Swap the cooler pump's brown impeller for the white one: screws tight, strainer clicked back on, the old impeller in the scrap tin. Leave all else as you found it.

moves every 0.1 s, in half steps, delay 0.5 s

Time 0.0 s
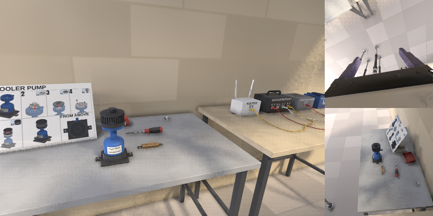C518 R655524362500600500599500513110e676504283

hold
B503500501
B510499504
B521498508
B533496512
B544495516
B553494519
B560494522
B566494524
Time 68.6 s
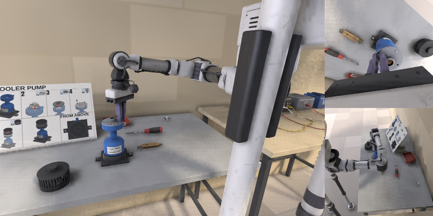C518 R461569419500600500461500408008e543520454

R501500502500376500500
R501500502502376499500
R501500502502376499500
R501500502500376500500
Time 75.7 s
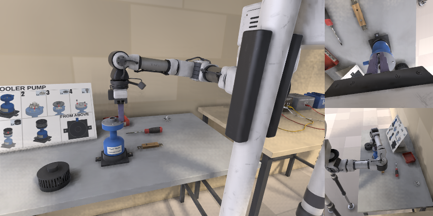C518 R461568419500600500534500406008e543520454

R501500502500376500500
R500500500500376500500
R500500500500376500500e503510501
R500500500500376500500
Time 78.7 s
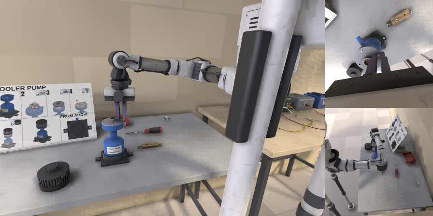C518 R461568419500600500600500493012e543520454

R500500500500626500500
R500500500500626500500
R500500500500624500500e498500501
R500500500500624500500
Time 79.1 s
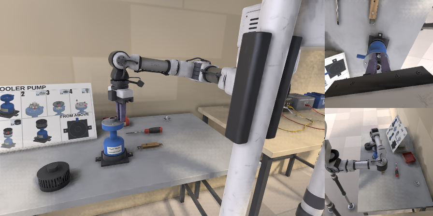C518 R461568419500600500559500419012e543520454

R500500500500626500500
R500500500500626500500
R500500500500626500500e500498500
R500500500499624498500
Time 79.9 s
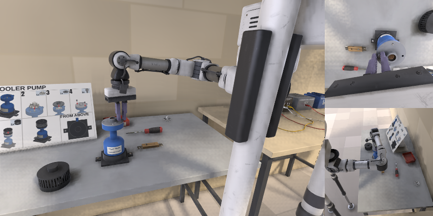C518 R461568419500600500410500456012e543519454

hold
hold
R500500500500492500500
R500500500500452500500
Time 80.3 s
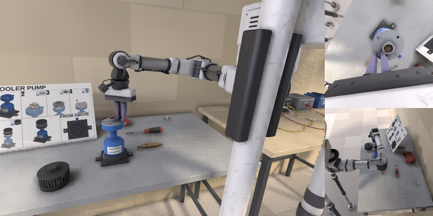C518 R461568419500600500408500540012e544518454

R500500500500408500497
R500500500500382500500
R500500500500378500500e498512501
R500500500500376500500
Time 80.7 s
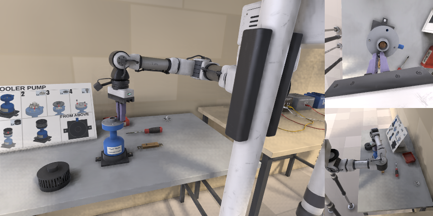C518 R461568419500600500427500568008e544518454

R500500500500376500500
R500500500500376500500
R500500500500376500500
R500500500498376501500
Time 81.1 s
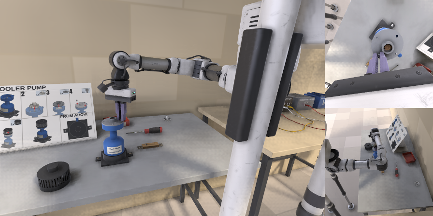C518 R461568419500600500403500523008e544518454

R500500500498376501500e500510500
R500500500500376500500
R500500500501376502500
R501500502500376500500
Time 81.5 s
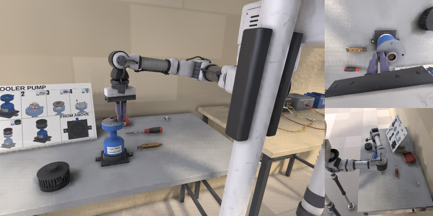C518 R461568419500600500419500441008e543519454

R501500502500376500500
R501500502500376500500
R501500502500378500500
R501500502500378500500
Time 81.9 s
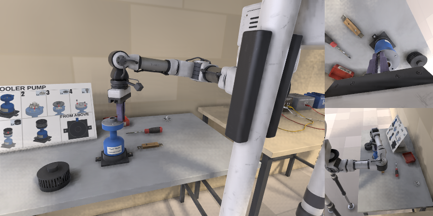C518 R461568419500600500492500400008e543520454

R501500502500376500500
R501500502500376500500
R501500502500376500500
R501500502500376500500e499514498
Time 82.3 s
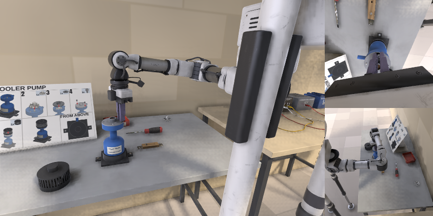C518 R461568419500600500570500429008e543520454

R501500502500376500500
R501500502500378500500
R500500500500378500500
R500500500500376500500
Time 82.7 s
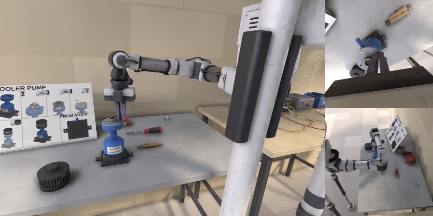C518 R461568419500600500600500507008e543520454

R500500500500382500504
R500500500500416500500
R500500500500454500500
hold
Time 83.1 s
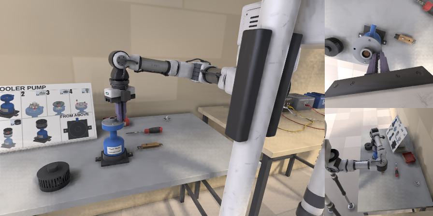C518 R461568419500600500560500580008e543521454

R500500500500496500500
hold
hold
hold
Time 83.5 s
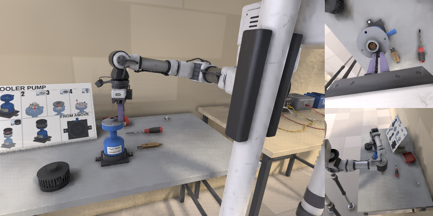C518 R461568419500600500488500599008e543521454

hold
R500500500500548500500e500506500
R500500500500596500500
R500500500500622500500
R500500500500624500500e500498500
R500500500500626500500
R500500500500626500500
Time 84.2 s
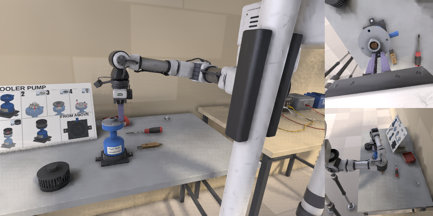C518 R461568419500600500481500598012e543521454

R500500500500626500500
R500500500500626500500
R501500502500626500500
R500500500500624500500
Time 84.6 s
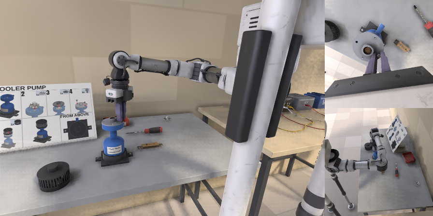C518 R461568419500600500552500585012e543521454

R500500500500624500500
R500500500500626500500e498514501
R500500500500626500500
R500500500500626500500
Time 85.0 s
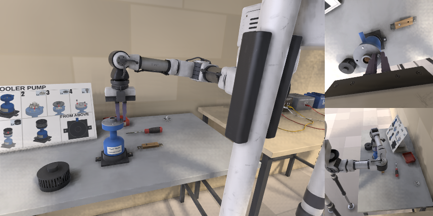C518 R461568419500600500599500515012e543520454

R500500500500624500500e501498502
R500500500500624500500
R500500500500624500500
R500500500500626500500e500498500
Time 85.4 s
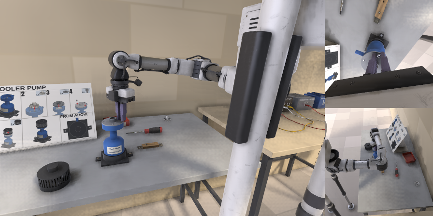C518 R461568419500600501575500434012e543519454

R500500500500626500500
R500500500500626500500
R500500500500626500500
R500500500500626500500e500500500
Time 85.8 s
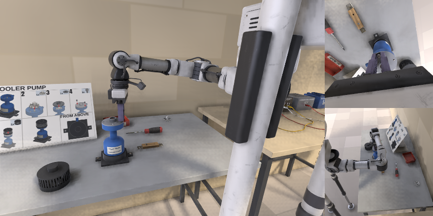C518 R461568419500600500498500400012e543520454

R500500500500624500500
R500500500499624498500
R500500500499626498500
R500500500500618500495e500500500
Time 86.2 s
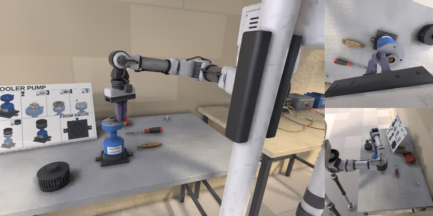C518 R461568419500600500422500437012e543519454

R500500500500576500500
R500500500500532500500
hold
hold
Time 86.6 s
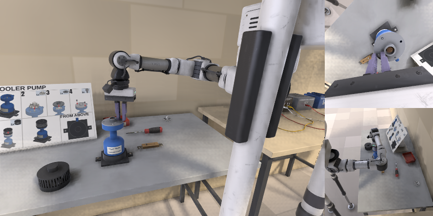C518 R461568419500600500402500519012e544518454

hold
R500500500500492500497
R500500500500452500500
R500500500500408500500
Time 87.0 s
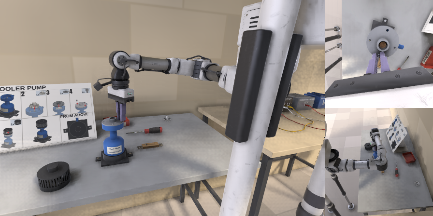C518 R461568419500600500427500568008e544518454

R500500500500382500500
R500500500500376500500
R500500500500376500500
R500500500500376500500e498512501
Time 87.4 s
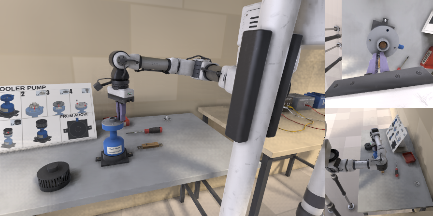C518 R461568419500600500424500565008e543518454

R500500500498376501500
R500500500498376501500
R500500500500376500500
R502500499500376500500
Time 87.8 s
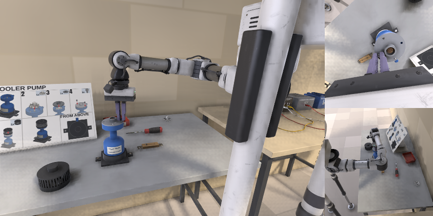C518 R461568419500600500400500491008e543518454

R502500499500376500500
R502500499500378500500
R501500502500376500500e500506500
R501500502498376501500
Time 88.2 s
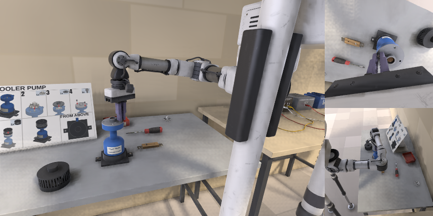C518 R461568419500600499442500418008e543520454

R501500502498376501500
R501500502500378500500
R501500502500376500500
R501500502500376500500
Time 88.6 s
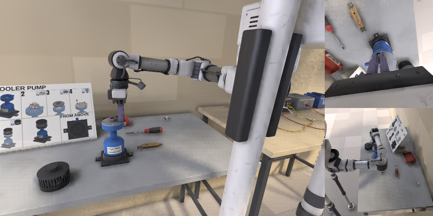C518 R461568419500600500523500403008e543519454

R501500502500376500500e500508500
R501500502501376502500
R501500502501376502500
R501500502500378500500
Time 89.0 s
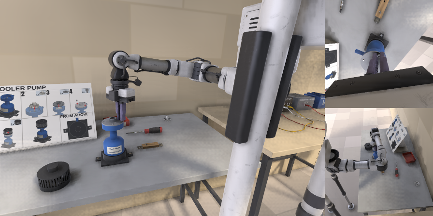C518 R461568419500600500589500454008e543520454

R501500502500378500500
R500500500500376500500
R500500500501376502500
R500500500500382500504
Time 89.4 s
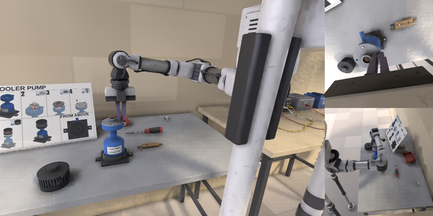C518 R461568419500600500592500538008e543521454

R500500500500416500500
R500500500500454500500
hold
R500500500500496500500
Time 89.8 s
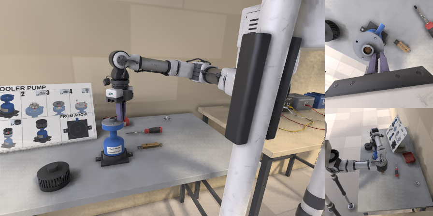C518 R461568419500600500532500595008e543521454

hold
hold
hold
hold
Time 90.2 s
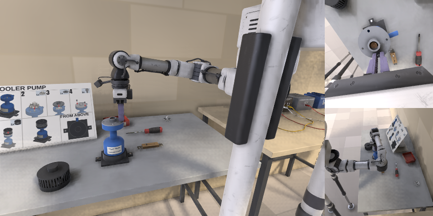C518 R461568419500600500481500598012e543521454

R500500500500548500500
R500500500502596499500
R501500502502624499500
R500500500500624500500
R500500500500626500500
R500500500500626500500
R500500500500626500500
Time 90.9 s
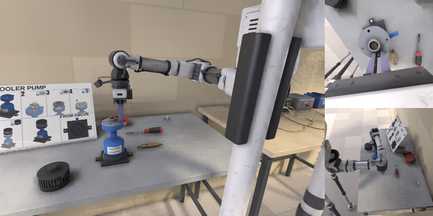C518 R461568419500600500491500600012e543521454

R500500500500624500500
R500500500500624500500e496524502
R500500500500626500500
R500502500500626500500
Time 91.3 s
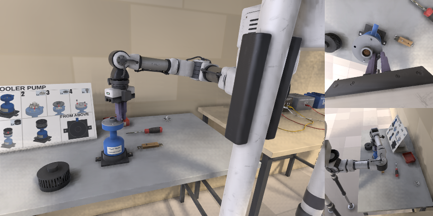C518 R461568419500600500570500572012e543519454

R500500500500626500500e501498502
R500500500500624500500
R500500500500624500500e501500502
R500500500500626500500
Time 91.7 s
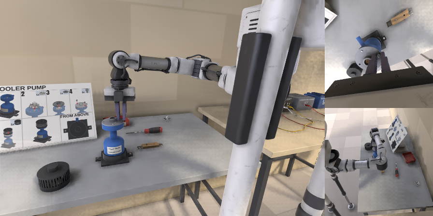C518 R461568419500600501600500493012e543519454

R500500500500626500500e501500502
R500500500500624500500
R500500500500624500500
R500500500500626500500e500498500
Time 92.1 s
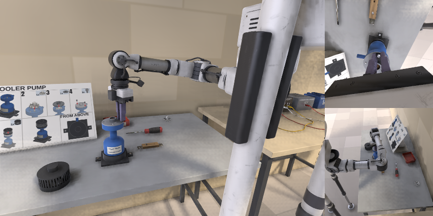C518 R461568419500600500559500419012e543520454

R500500500499626498500
R500500500499626498500
R500500500500626500500
R500500500502624499500e497498499
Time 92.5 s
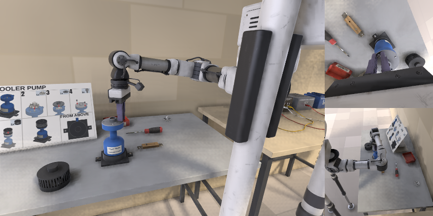C518 R461568419500600500477500403012e543520454

R500500500500624500500
R500500500500626500500
R500500500500618500495
R500498500499576498500
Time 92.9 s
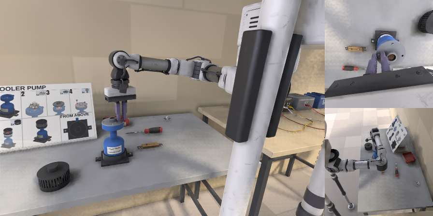C518 R461568419500600499410500455012e543519454

R500500500500532500500
R500500500500506500500
hold
hold
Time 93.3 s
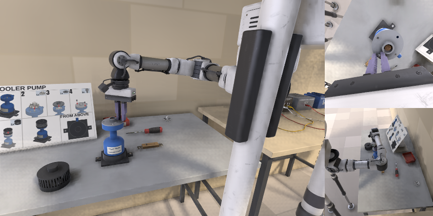C518 R461568419499600500408499540012e544518454

R500500500500492500500
R500500500500452500497
R500500500500408500500e497508499
R500500500500382500500
